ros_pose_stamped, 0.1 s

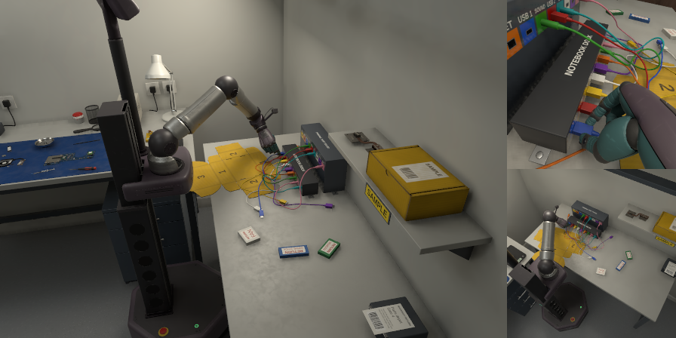R 583 262 888, 47 -5 -88, -6 -100 2, 3, tips 15 35 124, 16 60 125, 6 45 63, -10 43 56, -22 41 51. Base. Camera 205 -1341 1819, 13 84 -53, 98 -17 -4
pose: {position: {x: 0.5831, y: 0.2618, z: 0.8884}, orientation: {x: 0.970, y: -0.028, z: 0.242, w: 0.017}}
gripper: {position: 0.0028}
thumb: {thumb_x: 0.0155, thumb_y: 0.0348, thumb_z: 0.1238}
index: {index_x: 0.0156, index_y: 0.0600, index_z: 0.1250}
middle: {middle_x: 0.0062, middle_y: 0.0453, middle_z: 0.0627}
ring: {ring_x: -0.0099, ring_y: 0.0431, ring_z: 0.0564}
little: {little_x: -0.0220, little_y: 0.0415, little_z: 0.0513}
base: {forward: 0.0000, left: 0.0000, turn_left: 0.000}

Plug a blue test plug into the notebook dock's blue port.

pose: {position: {x: 0.5838, y: 0.2613, z: 0.8877}, orientation: {x: 0.969, y: -0.029, z: 0.245, w: 0.017}}
gripper: {position: 0.0000}
thumb: {thumb_x: 0.0236, thumb_y: 0.0662, thumb_z: 0.1096}
index: {index_x: 0.0226, index_y: 0.0280, index_z: 0.1080}
middle: {middle_x: 0.0061, middle_y: 0.0453, middle_z: 0.0626}
ring: {ring_x: -0.0100, ring_y: 0.0433, ring_z: 0.0562}
little: {little_x: -0.0214, little_y: 0.0419, little_z: 0.0509}
base: {forward: 0.0001, left: 0.0000, turn_left: 0.000}
